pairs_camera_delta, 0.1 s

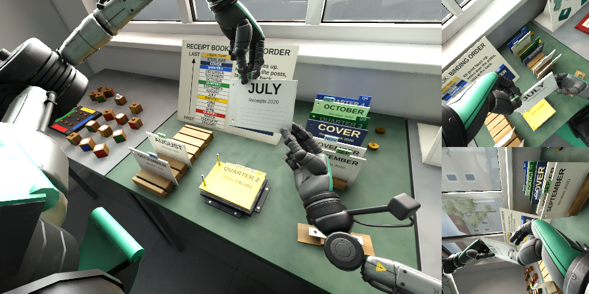R 137 -30 410, -60 -79 16, 57 -27 78, 16, tips 15 32 124, 24 62 125, 7 62 126, -10 40 66, -21 39 60. L 56 -148 431, 0 95 31, -68 23 -70, 0, tips 16 -39 124, 24 -54 125, 5 -52 125, -11 -43 56, -22 -41 51. Base. Head 38 36. Camera 1240, -12 -71 -70

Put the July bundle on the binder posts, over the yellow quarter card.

R: position x=-7 y=-10 z=+3 rotation rx=-0.2 ry=-0.1 rz=-0.3 grip=-5 thumb thumb_x=+0 thumb_y=+3 thumb_z=+0 index index_x=+0 index_y=-3 index_z=+0 middle middle_x=+0 middle_y=-4 middle_z=+0 ring ring_x=+0 ring_y=+0 ring_z=+0 little little_x=+0 little_y=+0 little_z=-1 | L: position x=+0 y=+0 z=+0 rotation rx=+0.0 ry=+0.0 rz=+0.0 thumb thumb_x=+0 thumb_y=-21 thumb_z=-9 index index_x=-2 index_y=+9 index_z=-4 middle middle_x=+1 middle_y=+10 middle_z=-5 ring ring_x=+0 ring_y=+0 ring_z=+0 little little_x=+0 little_y=+0 little_z=+0 | base forward=+0 left=+0 turn_left=+0.0
